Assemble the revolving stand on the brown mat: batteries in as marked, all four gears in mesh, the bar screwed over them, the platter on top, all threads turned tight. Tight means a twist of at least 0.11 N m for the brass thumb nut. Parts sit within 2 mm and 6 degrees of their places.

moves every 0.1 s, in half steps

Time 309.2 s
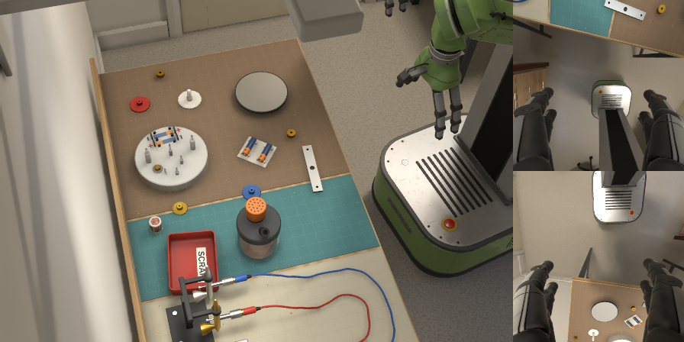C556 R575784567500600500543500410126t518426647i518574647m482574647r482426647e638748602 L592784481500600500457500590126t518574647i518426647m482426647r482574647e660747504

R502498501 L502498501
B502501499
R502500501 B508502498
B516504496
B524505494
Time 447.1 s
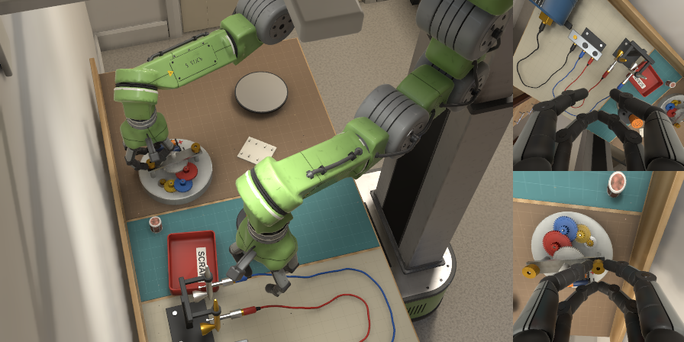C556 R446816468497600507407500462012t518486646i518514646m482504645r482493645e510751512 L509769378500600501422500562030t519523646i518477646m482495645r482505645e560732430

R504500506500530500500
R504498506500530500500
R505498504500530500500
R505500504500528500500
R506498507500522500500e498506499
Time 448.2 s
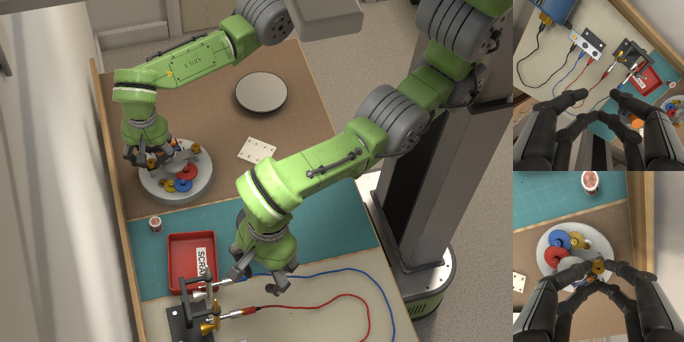C556 R448816469499600508400500496016t518484646i518515646m482504645r482493645e509752512 L509769378500600501422500562030t519523646i518477646m482495645r482505645e560732430

Rt500496498i500503499
Rt500493500i500504499
Rt500495501i500505500
Rt500497502i500506501
Ri500504501
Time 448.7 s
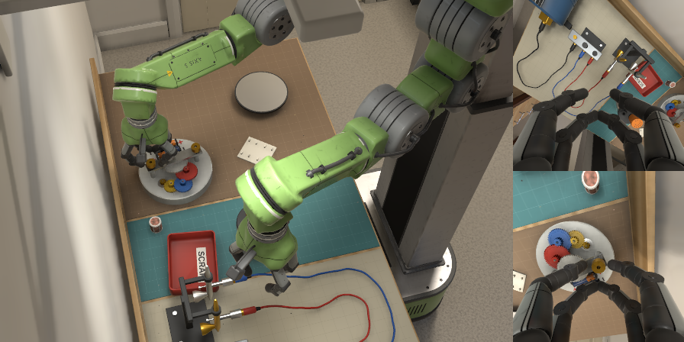C556 R448816469499600508400500495029t518477646i518522646m482504645r482493645e509752512 L509769378500600501422500562030t519523646i518477646m482495645r482505645e560732430

Ri500502501
hold
hold
R496498500500456500500
R490498498500410500500
R488498498500392500500
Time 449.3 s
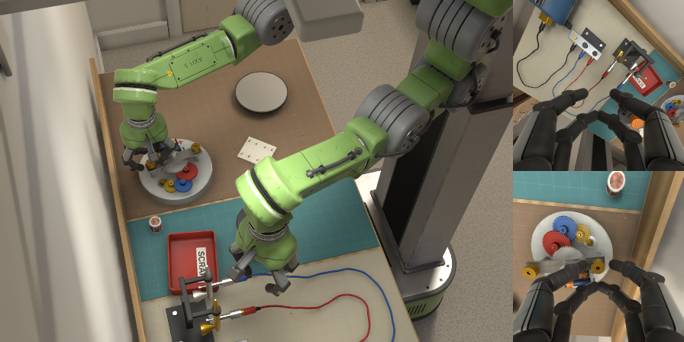C556 R446816468496600508411500454030t518477646i518523646m482504645r482493645e509752511 L509769378500600501422500562030t519523646i518477646m482495645r482505645e560732430

R490498494500392500500
R490498492500392500500
R493498491499390502500
R497498490498390499500
R500498489500392500500
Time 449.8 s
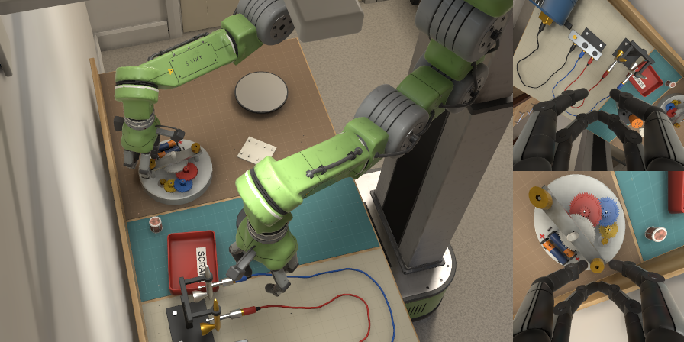C556 R444816465492600502483500402030t518477646i518523646m482504645r482493645e510752512 L509769378500600501422500562030t519523646i518477646m482495645r482505645e560732430

R502498488499392502500
R507500488500392500500
R508496490498392499500
R512496492498392499500e499502502
R513498494500392500500e497502501
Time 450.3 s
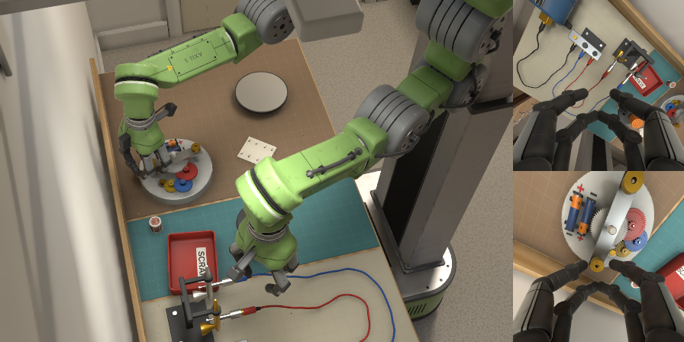C556 R445816461495600493581500441030t518477646i518523646m482504645r482493645e510752513 L509769378500600501422500562030t519523646i518477646m482495645r482505645e560732430

R515498495500392500500
R515498499498390499500
R516498502498390499500
R515498506499392502500
R516498508499392502500
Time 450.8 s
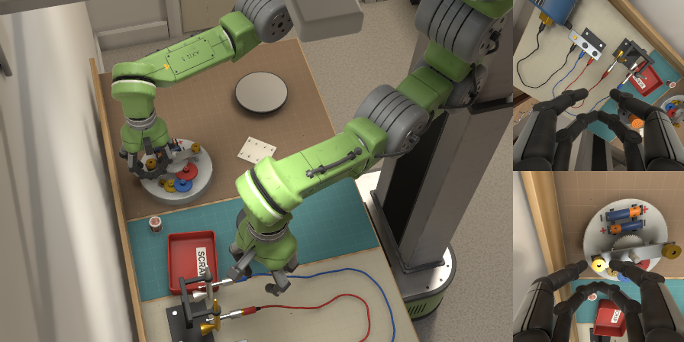C556 R449816461503600492592500538030t518477646i518523646m482504645r482493645e509751513 L509769378500600501422500562030t519523646i518477646m482495645r482505645e560732430

R515498510500392500500
R513498511500390500500
R509496514500390500500
R509498516500392500500
R504498517498392499500
